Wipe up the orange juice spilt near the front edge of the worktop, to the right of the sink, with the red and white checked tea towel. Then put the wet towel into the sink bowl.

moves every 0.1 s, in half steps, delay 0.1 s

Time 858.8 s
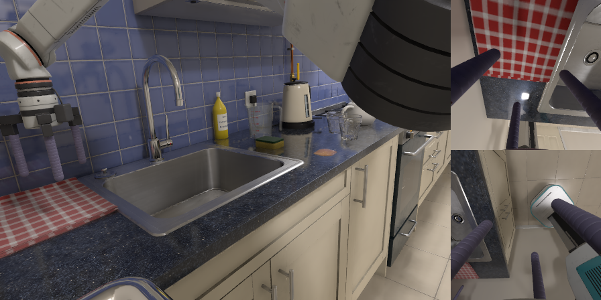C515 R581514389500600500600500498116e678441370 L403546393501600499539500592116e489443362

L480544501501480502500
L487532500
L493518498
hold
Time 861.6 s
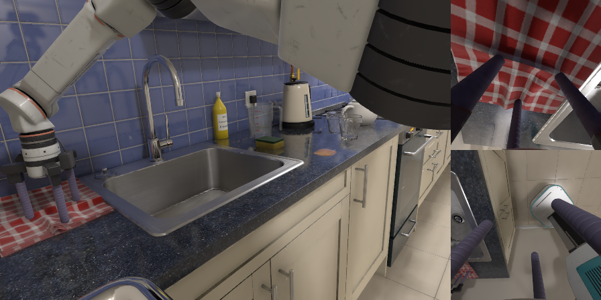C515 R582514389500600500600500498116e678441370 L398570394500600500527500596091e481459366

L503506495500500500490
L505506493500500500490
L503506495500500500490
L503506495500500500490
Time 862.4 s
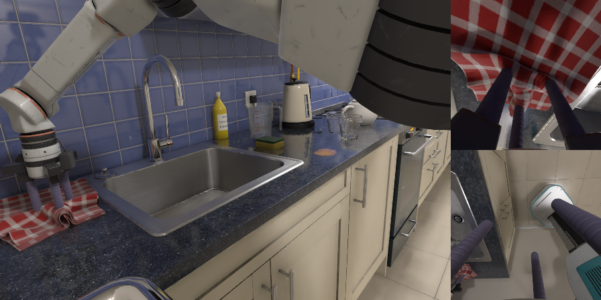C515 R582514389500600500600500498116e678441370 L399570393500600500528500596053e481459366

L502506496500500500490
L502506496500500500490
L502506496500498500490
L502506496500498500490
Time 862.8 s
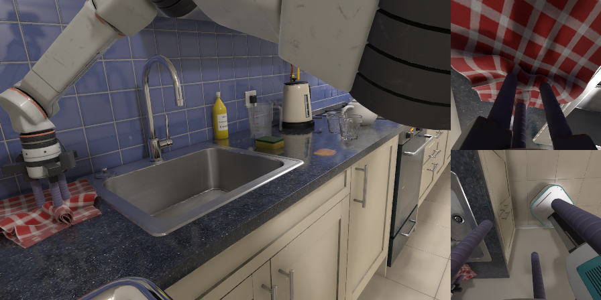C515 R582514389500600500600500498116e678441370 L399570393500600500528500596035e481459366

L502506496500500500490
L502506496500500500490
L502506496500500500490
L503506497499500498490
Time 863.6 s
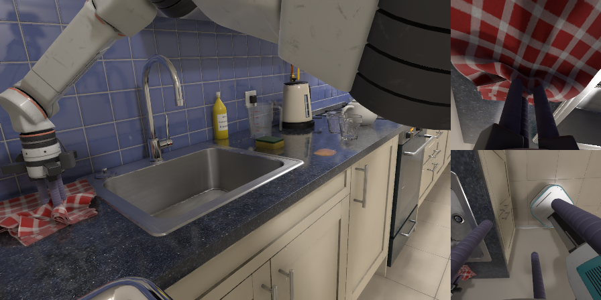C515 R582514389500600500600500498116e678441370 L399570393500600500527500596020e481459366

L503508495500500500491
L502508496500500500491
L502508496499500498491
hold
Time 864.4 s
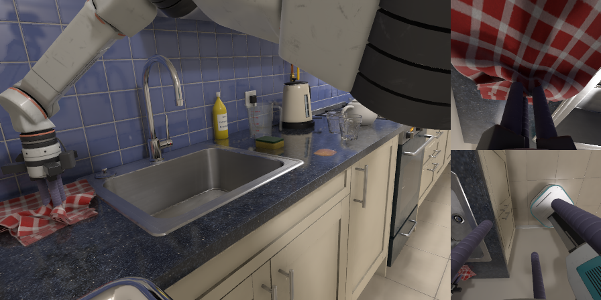C515 R582514389500600500600500498116e678441370 L399569393500600500528500596017e481459366

L508478494
L509456495500504500500
L513434494500510500500e519468498
L516422494500522500500
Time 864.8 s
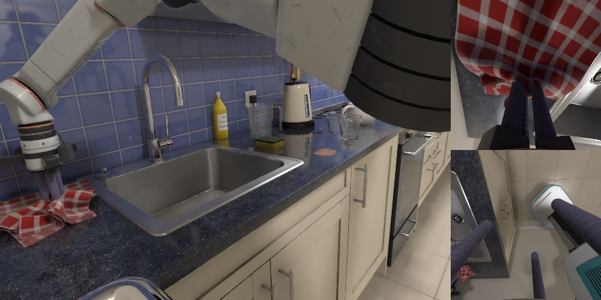C515 R581514389500600500600500498116e678441370 L400563393500600500530500595016e483455365

L516420494500530500500
L519422495500532500500
L523422494499534498500
L532424492499534498500
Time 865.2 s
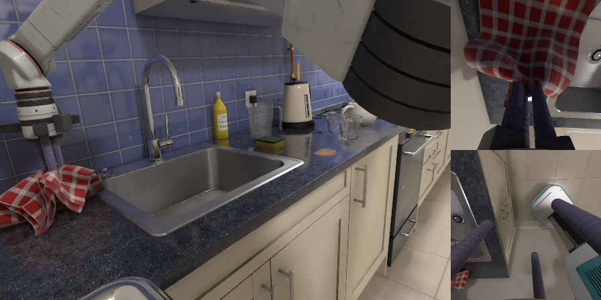C515 R581514389500600500600500498116e678440370 L403546392500600501550500586015e488444361

L538428489500534500500e537456485
L544432487498534501500
L551434486497534500500
L557440487499534498500
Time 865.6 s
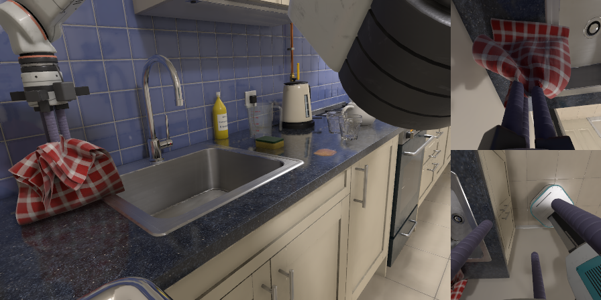C515 R581514389500600500600500498116e678441370 L412531390499600500571501570015e497433357

L560448484500534500500
L564454483500534500500
L570458484499534498500e552464475
L571460483499534498500e552466475
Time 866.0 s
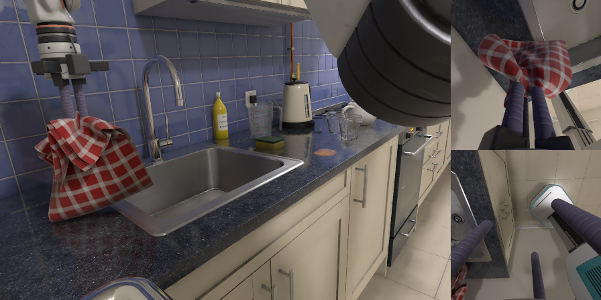C515 R581514389500600500600500498116e678441370 L425520387499600500587501549015e508421350

L570464484499534498500e550468472
L561468486499528498500e540474473
L547476487499522498500e529484479
L525486492e515492490
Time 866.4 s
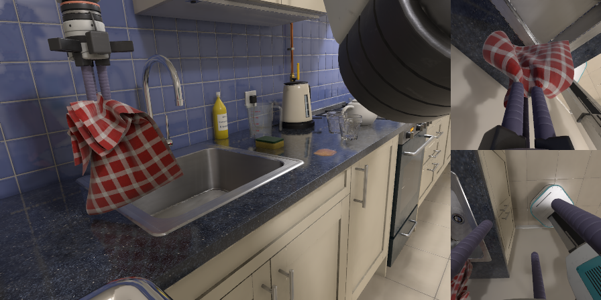C515 R582514389500600500600500498116e678441370 L439513384499600500596501528015e520414343

Le501500502
L502498499502500499500
hold
hold
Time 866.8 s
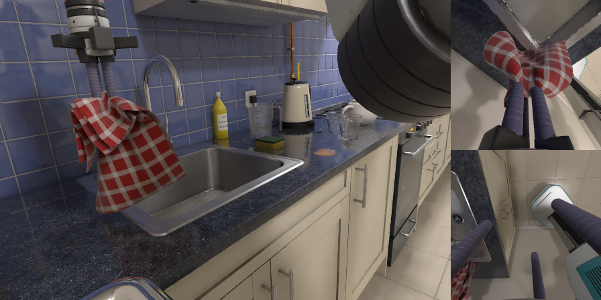C515 R581514389500600500600500498116e677441370 L441513384500600500597500525015e522412341

hold
hold
R510498497 L522500505500516500500
R522498495 L547502513500532500500
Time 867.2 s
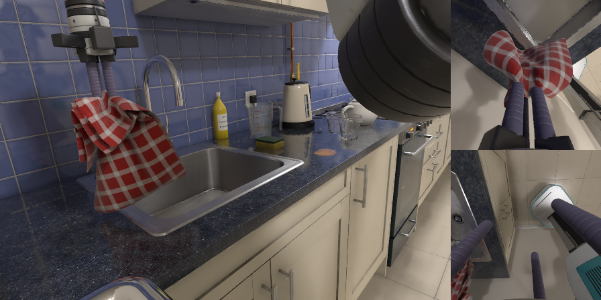C515 R582514389500600500600500498116e678441370 L441513384500600500597500523015e522412341

R538498492 L566502518500536500500
R551498489 L577504522500536500500e539494494
R562498488 L588506526500536500500e546494496
R569500487 L597508529500536500500e548494492
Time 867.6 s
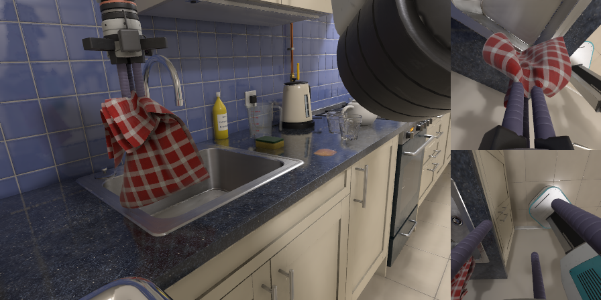C515 R590514388500600500600500498116e685441368 L456514389500600500600500496014e529410338

R574500486 L599510530500536500500e545494489
R577498486 L601510528502534499500e542496488
R574498486 L601508528502534499500e540498488
R569498487 L599508530502536499500e536500491
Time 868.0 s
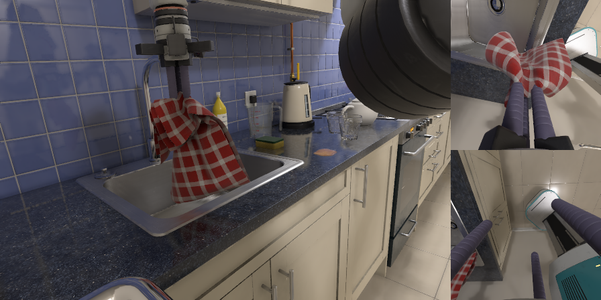C515 R607514385500600500600500498116e700443361 L478517396499600500595501469014e541408335

R564498489 L601508531500536497500e533500493
R552498491 L601510531500536497500e530502496
R538500492 L598512531502536499500
R523500494 L596512532502536499500
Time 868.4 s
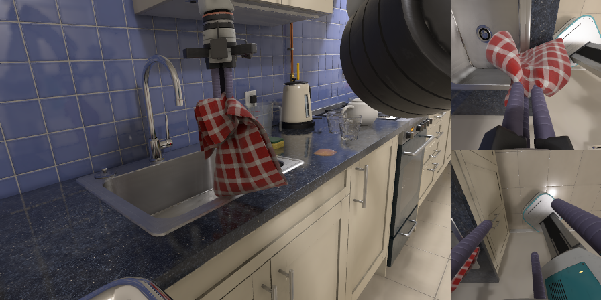C515 R618514383499600500600501498116e712445354 L498519403499600500585500447014e549408333

R509498495 L596516532500536497500
L594522532500534497500e524510514
R499498498 L592528533502534499500e522512521
L593532535500536500500e495508522
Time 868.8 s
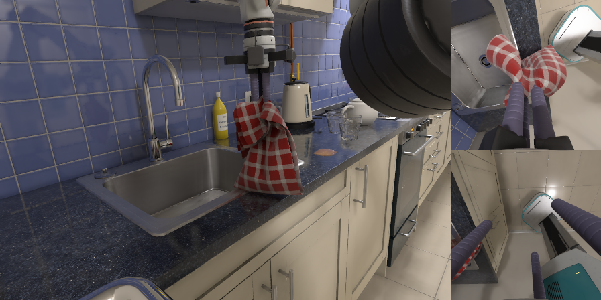C515 R622514383500600500600500498116e714446352 L522524411499600500565500424014e556410333

L590536534500536500500
L586538533502536499500e488514536
L585544534502536499500e484516544
L583548535503536497500e497524549
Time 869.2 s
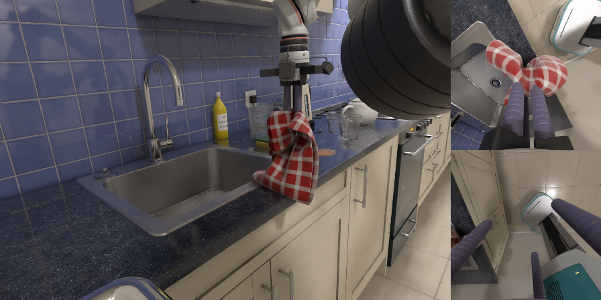C515 R622514383500600500600500498116e714446352 L540532418499600499545500410014e556412339

L580552535503534497500e507530549
L579552536506534498500e494532552
L578552542509536498500e495534553
L574552546510534497500e509540552
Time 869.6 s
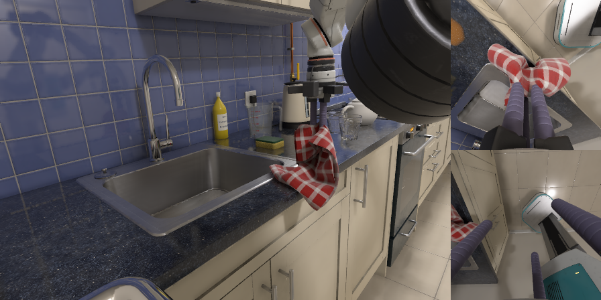C515 R622514383500600500600500498116e714446352 L560545428500600502515502401014e555418349

L567554553513524497500
L561552564513514497500
L549548576513508497500e505558563
L537544586512502495500e499564565
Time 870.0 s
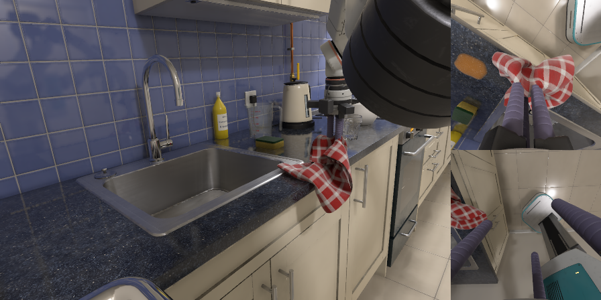C515 R622514383500600500600500498116e714446352 L575557441502600509499509400014e559428360

L527542592512500495500e504572561
L521538594512500498500
L519526596513498497500
L517518593513498497500
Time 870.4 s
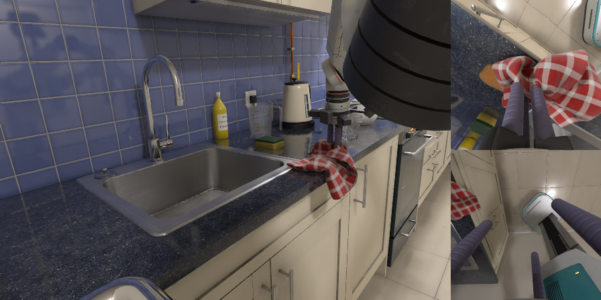C515 R622514383500600500600500498116e714446352 L582565462504599517499517401014e560442373

L513514582513500497500
L511512574510500497500
L508510560
L506510545504500499500
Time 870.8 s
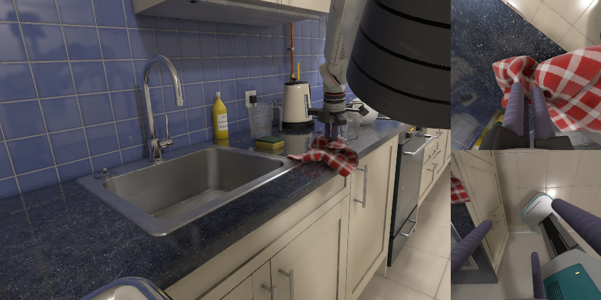C515 R622514383500600500600500498116e714446352 L586566479506597523499523403014e560455380

L500510526
hold
hold
hold
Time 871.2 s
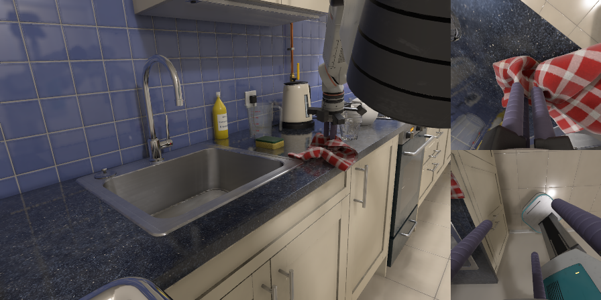C515 R622514383500600500600500498116e714446352 L587566484506597525499525403014e560460383

hold
hold
R497498500
hold
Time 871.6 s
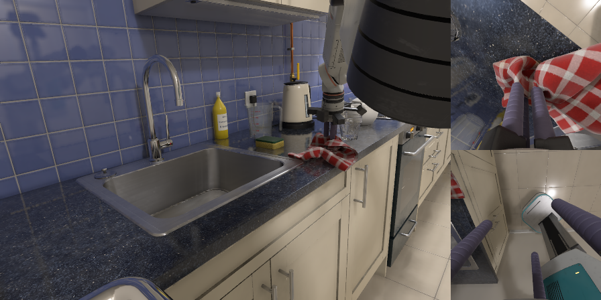C515 R622514383500600500600500498116e714446352 L587566484506597525499525403014e560460383

R497498500
hold
hold
L492510525
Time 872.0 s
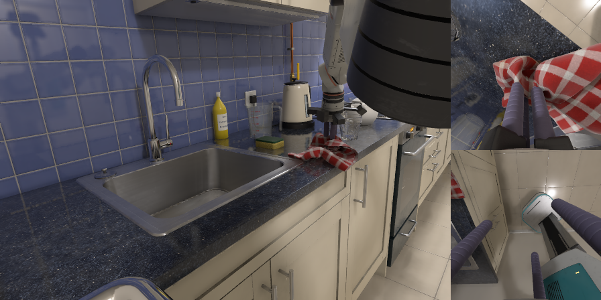C515 R622514383500600500600500498116e714446352 L587566484506597525499525403014e560460383

L486510545
L463510528
L442510493
L434508464
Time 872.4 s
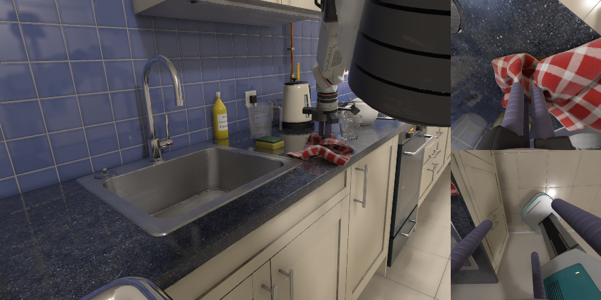C515 R622514383500600500600500498116e714446352 L584566490507597525499525403014e558466386

L439506444
L459506435
L481508433
L503508441e519472482
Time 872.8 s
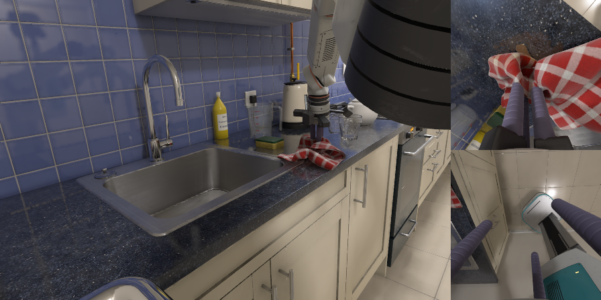C515 R621514383500600500600500498116e714446352 L574566479507596526499527404014e553453381

L525508451
L544508472
L555508491
L557508515
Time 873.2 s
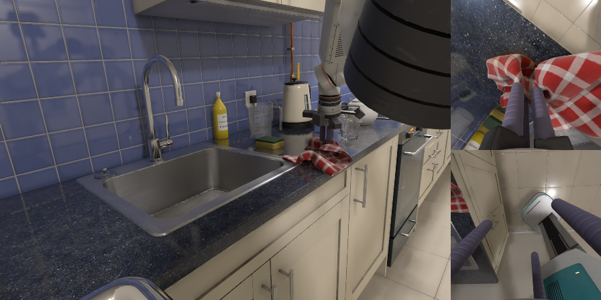C515 R622514383500600500600500498116e714446352 L581566472506596526499526403014e558447377

L555506532
L542508548e503566532
L524506558
L500506557
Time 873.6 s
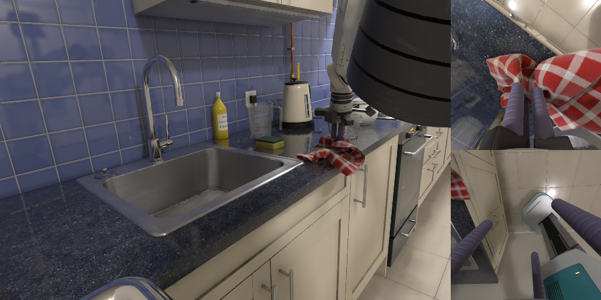C515 R622514383500600500600500498116e714446352 L591566479506597525499525403014e563457380

L481506549
L460506533
L443506516
L431504495
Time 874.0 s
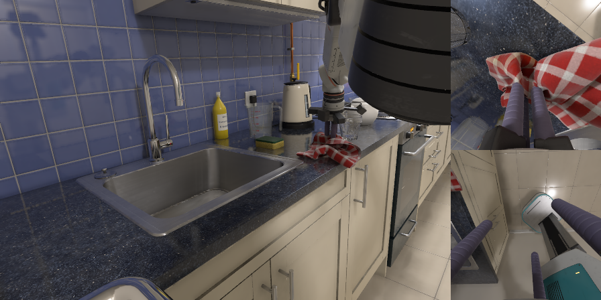C515 R622514383500600500600500498116e714446352 L590567489507597525499525403014e560467386

L430504475
L439504454
L450506440
L469506435
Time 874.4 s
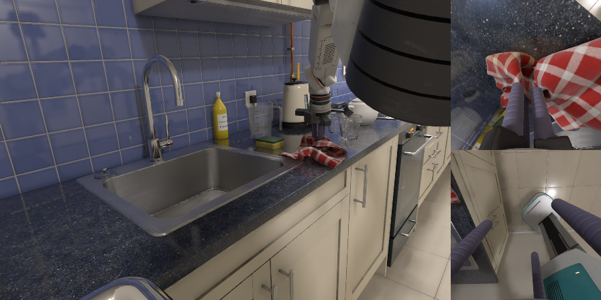C515 R622514383500600500600500498116e714446352 L576567484507596526499526404014e553458384

L489506436
L512506446
L531506459
L546506480
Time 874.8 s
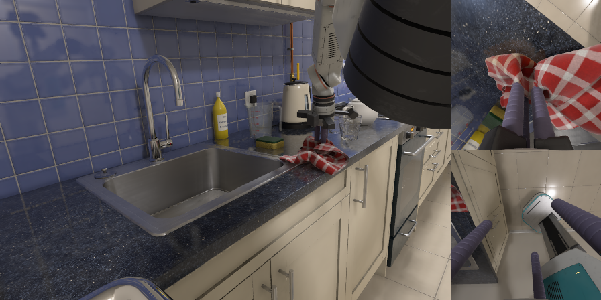C515 R621514383500600500600500498116e714446352 L577566473507596526499526404014e553448379

L557506500
L557506523
L551506541
L535506552
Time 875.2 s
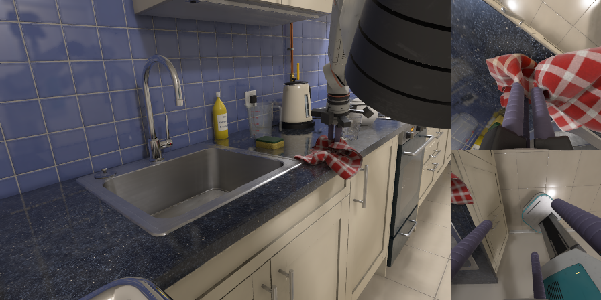C515 R622514383500600500600500498116e714446352 L589566476506597525499525403014e560451379

L516506557
L493506555
L473504546
L453504528
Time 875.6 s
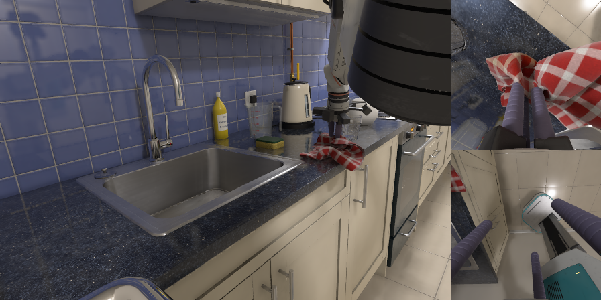C515 R622514383500600500600500498116e714446352 L592567488507597524499524403014e561465384

L437504508
L430504485
L431504463
L443504446
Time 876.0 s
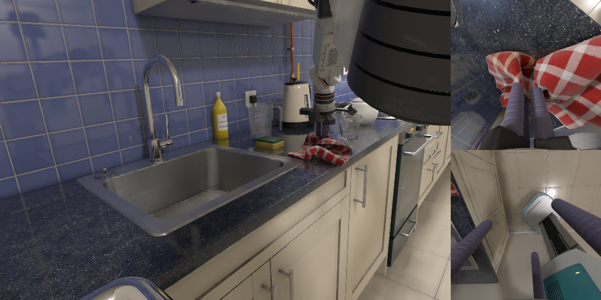C515 R622514383500600500600500498116e714446352 L581567488507596526499526403014e555464386

L456506438e491452479
L478506435
L496504441
L499506462
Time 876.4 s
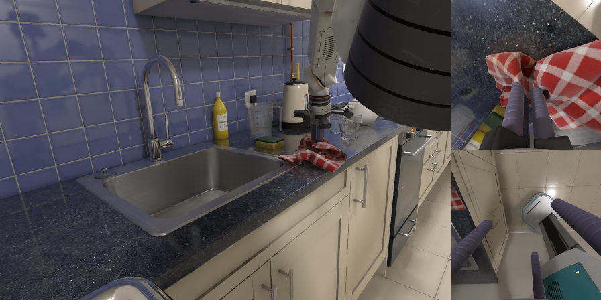C515 R622514383500600500600500498116e714446352 L575566477507596526499526404014e552451380

L496506483
hold
hold
L493482488497498503500
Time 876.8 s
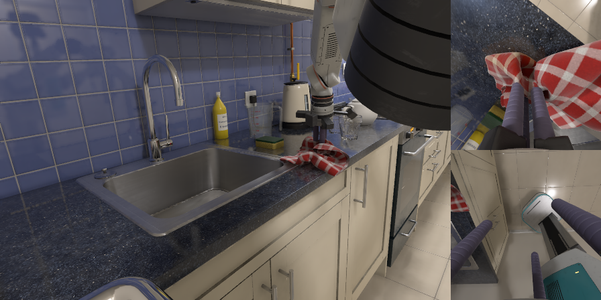C515 R622514383500600500600500498116e714446352 L575567474507596526499526403014e553448379

L490456482495498504500
L488428482493500504490
L486408480488498502500
L480398475487488500500
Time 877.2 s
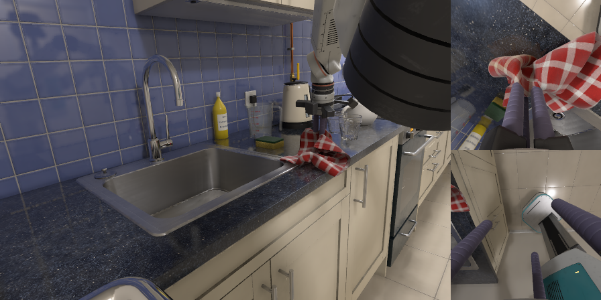C515 R622514383500600500600500498116e714446352 L574555471505597522499522402013e553443375

L471398472486478499500
L459402466486472499500
L445410462487466497500e489464470
L429426458487464497500e484466471
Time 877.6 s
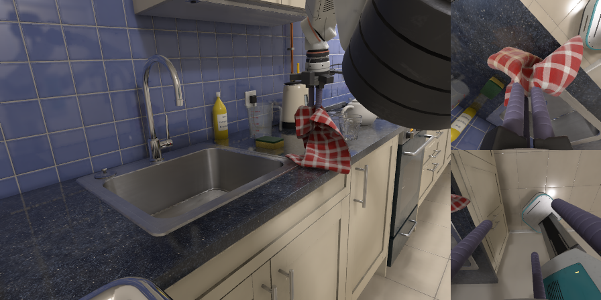C515 R622514383500600500600500498116e714446352 L568537466503599514513514402013e549433368

L418442454486464499500e474472478
L407460453487464500500
L400474450488462502500
L398484452488462502500
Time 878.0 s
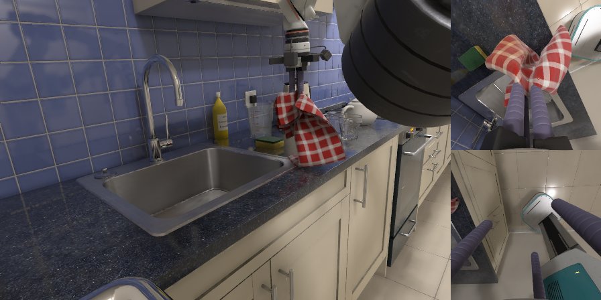C515 R622514383500600500600500498116e714446352 L549523455501600505542504410013e544424360

L399490453491464502500
L401494455496464501500
L401496455498464501500
L401498455498464501500
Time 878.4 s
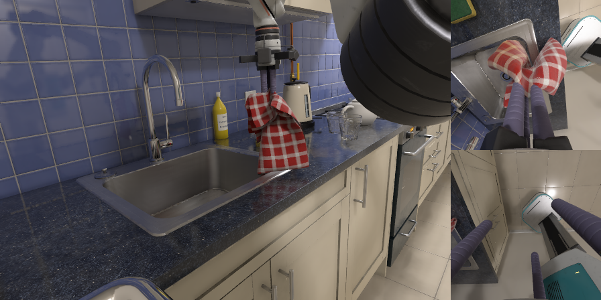C515 R622514383500600500600500498116e714446352 L527522446500600501566500425012e537420355

L400500458500464500500e477494491
L400504460500464500500
L403508461498466501500
L401512462498464501500
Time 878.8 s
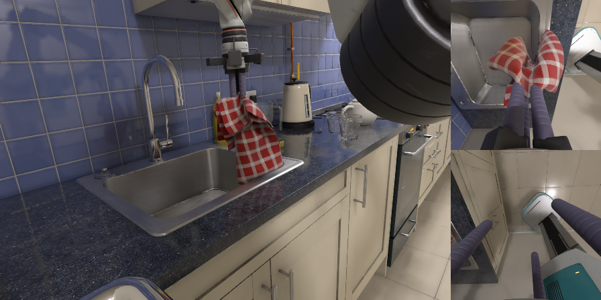C515 R621514383500600500600500498116e714446352 L505523437500600500584500446012e531417351

L401516462501464502500
L404526462501464502500
L410538466498464501500
L421556470498464501500
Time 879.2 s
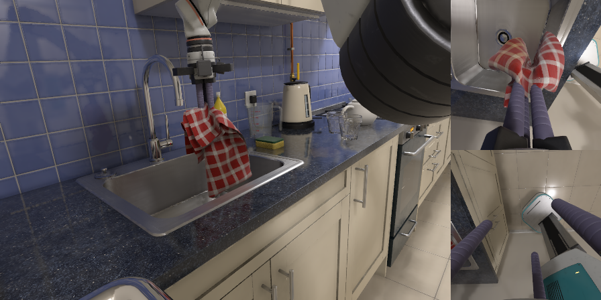C515 R621514383500600500600500498116e714446352 L483528428501600500596500471012e523417350

L433572478501466502500
L450586484501470502500e480540545
L465594490501476502500
L481598495500486503500
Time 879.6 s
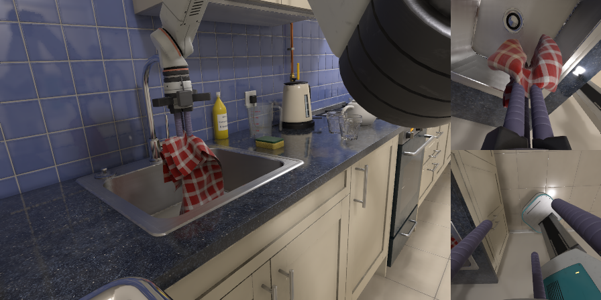C515 R621514383500600500600500498116e714446352 L469546424501600500600499495011e516424357

L490600500
L494602502
L494604502
L494602502503500500500
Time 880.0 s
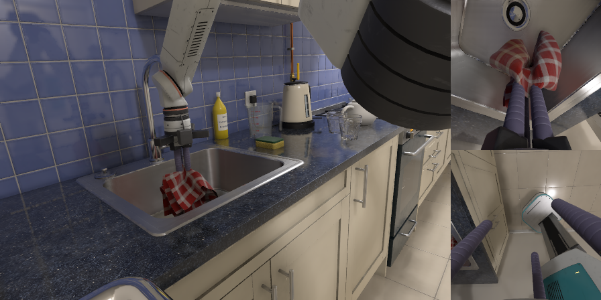C515 R621514383500600500600500498116e714446352 L467569425500600499600500499011e510435367

L496600501
L496594501e482570538
L497584503
L498564501
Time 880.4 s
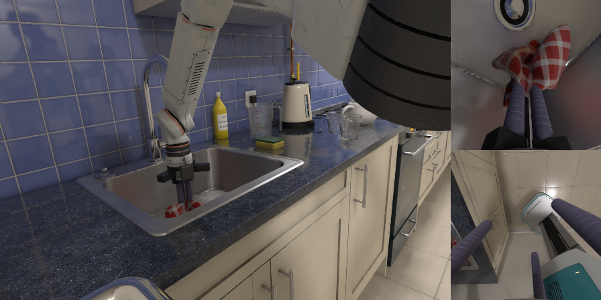C515 R621514383500600500600500498116e714446352 L465589425500600499600500499011e504450375

L500544500
L500520497
hold
hold
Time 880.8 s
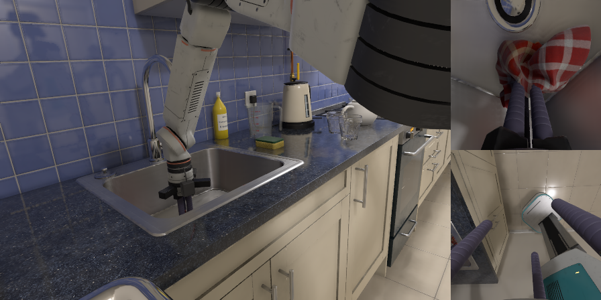C515 R621514383500600500600500498116e714446352 L464600426500600500600500499011e502458378

hold
hold
hold
L502496499
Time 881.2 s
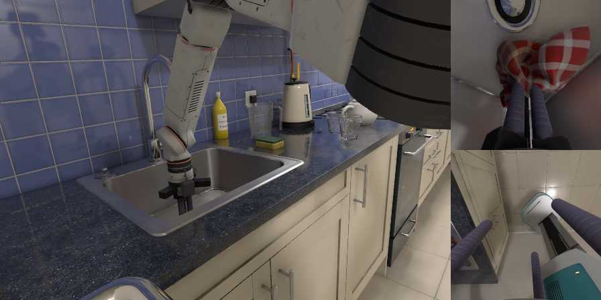C515 R621514383500600500600500498116e714446352 L465600426500600500600500499011e502458378

L503496497
L503496497
hold
hold
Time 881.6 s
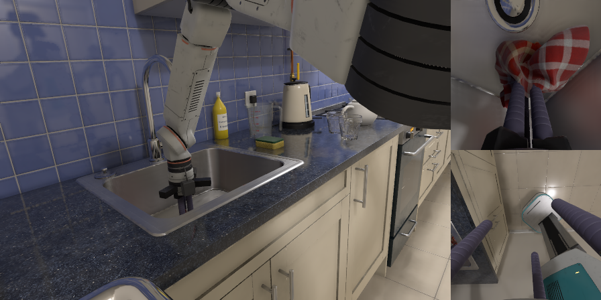C515 R621514383500600500600500498116e714446352 L465600426500600500600500499011e502458378

hold
hold
hold
hold
